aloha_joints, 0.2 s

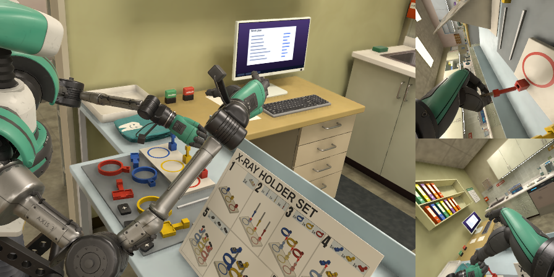R joints 60 34 -19 94 -78 53 -142, 559 -81 1291, -13 98 -16, 94 18 28, 96, tips 15 -12 123, 21 106 124, 4 106 125, -13 107 122, -28 104 102. L joints 32 61 -35 118 34 -39 -33, 574 230 965, 77 30 -56, -37 93 -1, 0, tips 16 -36 124, 17 -55 126, 7 -45 63, -10 -43 56, -22 -42 50. Torso joints 268. Base. Camera 295 -970 1614, 21 87 -45, 98 -20 8
[0.557, 1.061, -0.613, 2.056, 0.599, -0.680, -0.581, 0.00, 0.016, -0.036, 0.124, 0.017, -0.055, 0.126, 0.007, -0.045, 0.063, -0.010, -0.043, 0.056, -0.022, -0.042, 0.050, 1.047, 0.600, -0.340, 1.639, -1.353, 0.916, -2.483, 1.00, 0.015, -0.012, 0.123, 0.021, 0.106, 0.124, 0.004, 0.106, 0.125, -0.013, 0.107, 0.122, -0.028, 0.104, 0.102, 0.268, 0.000, 0.000, 0.000]

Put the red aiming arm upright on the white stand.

[0.537, 1.058, -0.600, 2.058, 0.573, -0.665, -0.557, 0.00, 0.018, -0.048, 0.120, 0.018, -0.043, 0.121, 0.007, -0.045, 0.063, -0.011, -0.043, 0.056, -0.022, -0.042, 0.050, 1.047, 0.600, -0.340, 1.639, -1.353, 0.916, -2.482, 1.00, 0.015, -0.012, 0.123, 0.021, 0.106, 0.124, 0.004, 0.106, 0.125, -0.013, 0.107, 0.122, -0.028, 0.104, 0.102, 0.268, 0.000, 0.000, 0.000]
